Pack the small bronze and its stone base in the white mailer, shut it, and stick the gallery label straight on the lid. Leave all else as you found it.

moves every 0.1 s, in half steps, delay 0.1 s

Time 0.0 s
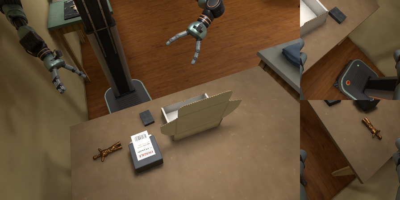C554 R394635380560566454474462411126t500425646i512574647m488574647e314579470 L522630411435559452425459552126t500575645i512426647m488426647e518583505

R499498502 L499498502
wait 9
B502504504
B507513516
B513526532
B519539547
B523550559
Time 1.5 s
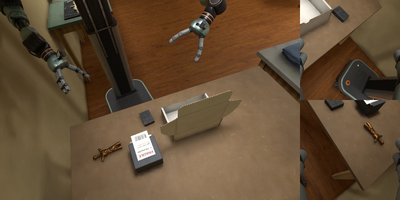C554 R402635380562565457477462410126t500425646i512574647m488574647e320578465 L528629415438560450422460549126t500575645i512426647m488426647e523583509

B526557567
B526557569
B526557569
B523551562
B519541550
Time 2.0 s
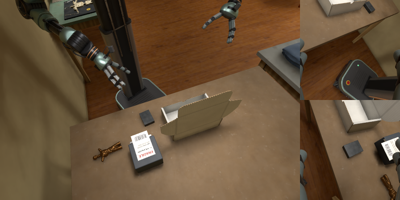C554 R461635382570566472499462408126t500425646i512574647m488574647e358579447 L575631445450559437414459530126t500575645i512426647m488426647e545583536

B514530537
B508517521
hold
hold
hold
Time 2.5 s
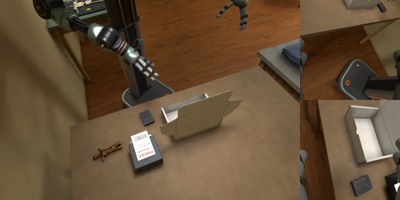C554 R487635389572566480509462408126t500425646i512574647m488574647e377578440 L594631465458559431411459520126t500575645i512426647m488426647e554583552

hold
hold
R505498503
hold
hold
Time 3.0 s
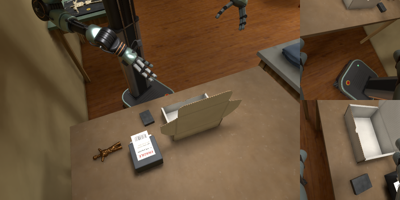C554 R486635388573566480509462408126t500425646i512574647m488574647e377579441 L593630464458559431411459520126t500575645i512426647m488426647e554583551

hold
hold
R498508501e500508500 L498506501e500508500
R500522503e500524500 L500522503e500524500
R501538502e500540500 L498538501e500540500
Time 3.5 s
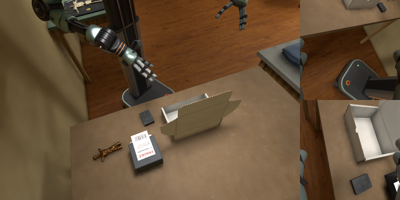C554 R486636388573566480509462408126t500425646i512574647m488574647e378579441 L592631464458559432411459520126t500575645i512426647m488426647e554583551

R498548501e503546503 L497548500e497548497
R497556500e505550506 L497556500e498550494
R497550500e503546503 L498548501e499546496
R498542501e501544502 L498544501e500544500
R498538501e500542500 L498540501e500542500
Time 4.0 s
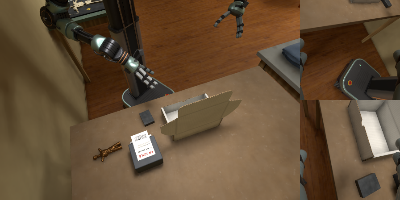C554 R486648388573566480509462408126t500425646i512574647m488574647e378591442 L592643464458559431411459520126t500575645i512426647m488426647e553595550

R498540501e499542498 L498540501e500542500
R498542501e500544500 L498540501e500544500
R498536501e497542497 L498534501e503542503
R498524501e493534492 L498524501e502534506
hold
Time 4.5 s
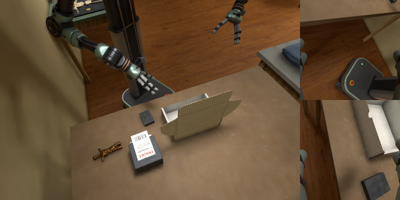C554 R486659388573566480509462408126t500425646i512574647m488574647e378602442 L592654464458559431411459520126t500575645i512426647m488426647e553606550

hold
hold
hold
hold
R497500497t500506500i500494500m500494500
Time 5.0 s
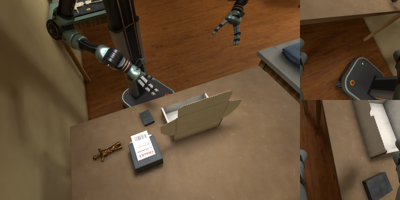C554 R486660389573566480509462408126t500425646i512574647m488574647e377603441 L592655464458559432411459520126t500575645i512426647m488426647e554608551

R493500492500500503500t500512500i500488500m500488500
R484502482501498507500t500511500i500489500m500489500
R475504468502498509500t500509499i500490499m500490499
R465508453503498513500t500507500i500489500m500489500
R456508443502496517500t500506500i500489500m500489500
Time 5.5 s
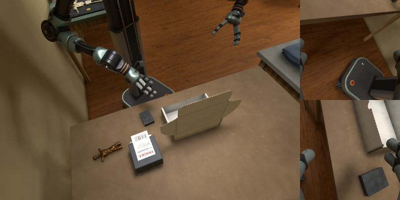C554 R482661384569569481512463408103t500439646i512559647m488559647e375601434 L592655464458559431411459520126t500575645i512426647m488426647e554608551

R452506436503496519500t500506500i500488500m500488500
R448504431504496520500t500507500i500489498m500489498
R448502431503496519500t500507500i500489493m500489493
R447502429501496520500t500508500i500488487m500488487
R448500431501496520500t500509498i500488486m500488486
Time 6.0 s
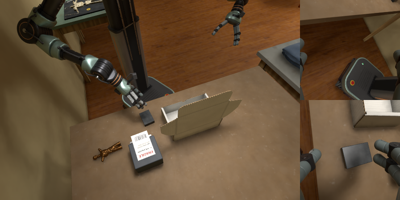C554 R470663366557581486521469407075t500449646i512540643m488540643e370587409 L592655464458559432411459520126t500575645i512426647m488426647e554608551

R448500431503496519500t500509494i500495492m500495492
R447500429503496519500t500509491i500496496m500496496
R447500429503498519500t500510488
R448502431501496520500t500511492i500499499m500499499
R447504429501496520500t500511499i500494497m500494497
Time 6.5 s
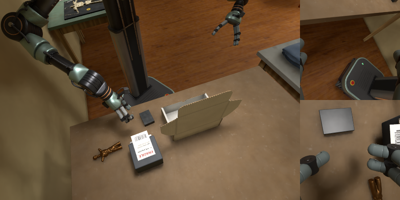C554 R456663348543590490529476407049t500464635i512531631m488531631e372575394 L592655464458559432411459520126t500575645i512426647m488426647e554608551

R448506431503496521500t500498501i500499499m500499499
R448508431503496521500t500499496
R451512431501496523500t500499495
R450516433502496524500t500502498i500498500m500498500
R452524436502496527500t500508498i500492498m500492498
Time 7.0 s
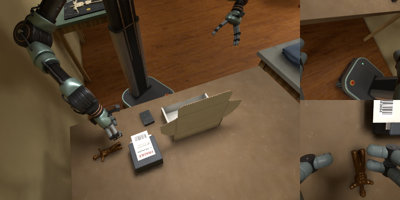C554 R443666330526596494537484408044t500469630i512529630m488529630e378582392 L592655464458559432411459520126t500575645i512426647m488426647e554608551

R456534440504496529500t500502499i500499500m500499500
R467542452504496526500t500499499i500503501m500503501
R473548463502496524500
R483544478500496516500
R490538488498498510500
